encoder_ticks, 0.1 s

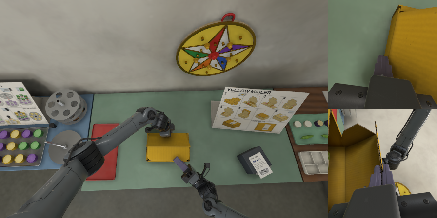R joints -9 26 -68 68 45 57 -70, 265 -61 174, 66 70 26, -36 0 93, 6. L joints 36 6 -67 55 -52 -35 19, 427 -33 74, 1 -26 -97, -100 0 -1, 0. Torso joints 650. Base. Head 0 69. Camera 216 0 977, 36 0 -93, 0 -100 0
1948,2346,1277,2821,2564,2693,1255,6,2458,2119,1287,2678,1452,1654,2262,0,650,0,0,2048,2049,2830

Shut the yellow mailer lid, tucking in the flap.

1968,2263,1338,2681,2581,2837,1246,0,2457,2118,1288,2678,1450,1656,2263,0,650,0,0,2048,2051,2829
